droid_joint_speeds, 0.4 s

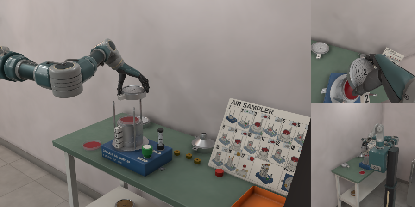R joints 111 94 -106 116 -121 74 -121, 460 -458 291, 2 -1 -100, 83 -56 2, 96, tips 16 -5 125, 21 113 120, 4 113 123, -12 110 120, -28 103 103. Torso joints 723. Base. Camera -683 -1332 772, 78 51 -35, 55 -84 -1

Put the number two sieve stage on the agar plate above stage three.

[0.17, 0.31, -0.09, 0.22, -0.04, 0.08, -0.13, 0.08, -0.003, 0.002, 0.000, 0.000, 0.000, 0.000, 0.000, 0.000, 0.000, 0.000, 0.000, 0.000, 0.000, 0.000, 0.000, -0.003, 0.000, 0.000, 0.000]
